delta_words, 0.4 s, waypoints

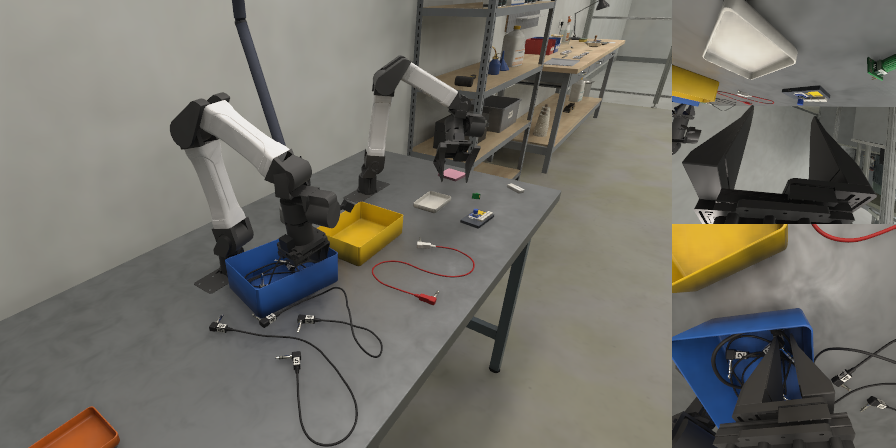R -42 564 853, 11 99 10, 68 0 -73, 17. L 371 541 1276, -5 63 -78, 100 3 -4, 75. Camera 1474, -1 48 88, 100 1 0

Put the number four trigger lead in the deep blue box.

R left 2 up 7 away 2 ccw 1 tipleft 1 open 28 L right 0
